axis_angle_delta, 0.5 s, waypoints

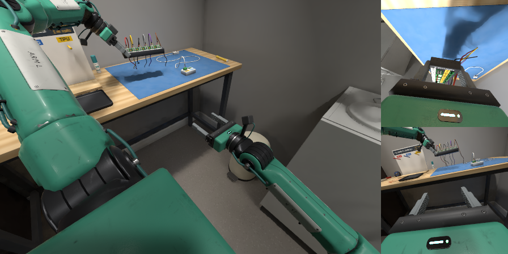R 422 363 860, -1 100 2, 100 1 -1, 84. L 375 875 993, 58 -15 -80, 22 97 -2, 70. Camera 108 69 1211, 48 57 -66, 77 -64 0

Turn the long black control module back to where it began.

right position: 0.0 0.0 0.0
left position: 0.1 -2.2 -10.4; rotation: 0.03 -0.03 1.00 14.3; gripper: 6.0
